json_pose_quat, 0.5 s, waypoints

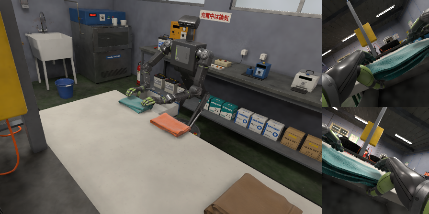R 647 -30 815, 76 26 -59, 61 1 79, 78, tips 15 1 124, 21 94 126, 4 94 125, -12 94 122, -28 94 107. L 646 132 811, 79 -22 -58, -60 -1 -80, 80, tips 15 1 125, 21 -94 127, 4 -93 125, -13 -95 122, -28 -96 107. Base. Camera 1558 1140 1549, -65 -60 -47, -71 70 8
{"right": {"position": [0.647, -0.030, 0.815], "rotation": [0.227, 0.586, 0.672, 0.392], "gripper": 0.078, "thumb": [0.015, 0.001, 0.124], "index": [0.021, 0.094, 0.126], "middle": [0.004, 0.094, 0.125], "ring": [-0.012, 0.094, 0.122], "little": [-0.028, 0.094, 0.107]}, "left": {"position": [0.646, 0.132, 0.811], "rotation": [0.246, -0.596, 0.659, -0.387], "gripper": 0.080, "thumb": [0.015, 0.001, 0.125], "index": [0.021, -0.094, 0.127], "middle": [0.004, -0.093, 0.125], "ring": [-0.013, -0.095, 0.122], "little": [-0.028, -0.096, 0.107]}, "base": [0.000, 0.000, 0.000]}

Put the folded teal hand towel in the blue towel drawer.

{"right": {"position": [0.642, -0.030, 0.819], "gripper": 0.069, "thumb": [0.015, 0.002, 0.124], "index": [0.021, 0.086, 0.125], "middle": [0.004, 0.084, 0.125], "ring": [-0.012, 0.085, 0.122], "little": [-0.028, 0.086, 0.109]}, "left": {"position": [0.636, 0.130, 0.816], "rotation": [0.245, -0.597, 0.659, -0.386], "gripper": 0.042, "thumb": [0.015, -0.011, 0.124], "index": [0.021, -0.080, 0.125], "middle": [0.004, -0.081, 0.125], "ring": [-0.013, -0.081, 0.122], "little": [-0.028, -0.085, 0.110]}}
